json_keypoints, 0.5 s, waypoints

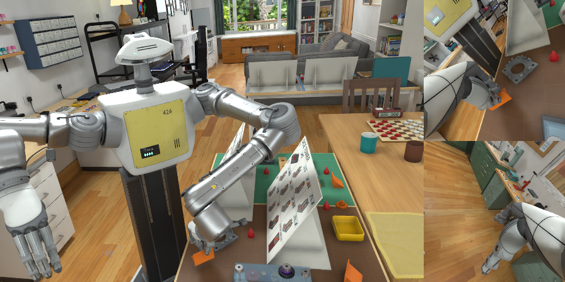R 496 -404 329, 0 0 -100, 100 8 0, 104, tips 9 -10 133, 25 112 135, 6 113 135, -11 113 131. L 444 -20 82, -8 1 -100, 99 -8 -8, 0, tips 17 -43 134, 26 -58 136, 6 -58 135, -11 -47 60. Base. Camera 1117 -326 769, -81 43 -40, 50 86 -8
{"right": {"points": [496.7, -403.7, 449.0, 434.6, -408.5, 329.3, 557.9, -398.7, 328.8], "thumb": [8.8, -10.0, 133.1], "index": [24.9, 112.3, 134.9], "middle": [6.5, 112.7, 135.3], "ring": [-11.4, 113.1, 131.3]}, "left": {"points": [453.7, -21.3, 201.6, 453.7, -21.0, 81.1, 433.8, -19.5, 82.8], "thumb": [17.2, -42.6, 134.3], "index": [25.5, -57.7, 135.8], "middle": [6.2, -58.3, 134.8], "ring": [-10.7, -47.1, 60.2]}, "base": [0.0, 0.0, 0.000]}

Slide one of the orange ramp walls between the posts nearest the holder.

{"right": {"points": [496.3, -403.2, 449.4, 434.3, -408.1, 329.6, 557.6, -398.2, 329.3], "middle": [6.5, 112.7, 135.4]}, "left": {"points": [464.5, 94.1, 357.3, 462.5, 94.4, 236.9, 442.1, 95.5, 239.0], "thumb": [17.2, -58.6, 128.3], "index": [23.4, -48.0, 132.2], "middle": [5.8, -52.0, 131.7], "ring": [-10.7, -47.2, 60.2]}}
